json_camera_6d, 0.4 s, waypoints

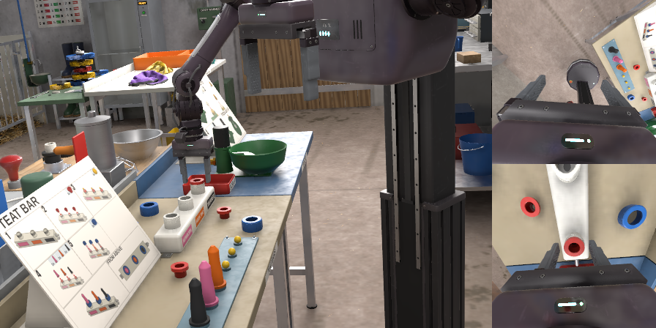R -143 42 1853, 9 96 28, -98 3 20, 58. L 50 -109 919, 9 96 28, -63 -16 76, 110. Base. Camera 639, -9 -96 -28
{"right": {"position": [-0.143, 0.042, 1.853], "rotation": [-0.185, 0.288, -0.940, -0.979, 0.031, 0.202], "gripper": 0.058}, "left": {"position": [0.050, -0.109, 0.919], "rotation": [-0.768, 0.248, -0.590, -0.633, -0.159, 0.757], "gripper": 0.110}, "base": [0.000, 0.000, 0.000]}

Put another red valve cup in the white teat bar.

{"right": {"position": [-0.137, 0.020, 1.836], "rotation": [-0.262, 0.290, -0.920, -0.961, 0.010, 0.277], "gripper": 0.058}, "left": {"position": [0.051, -0.109, 0.919], "rotation": [-0.768, 0.248, -0.590, -0.633, -0.161, 0.757], "gripper": 0.110}, "base": [0.000, 0.000, 0.000]}
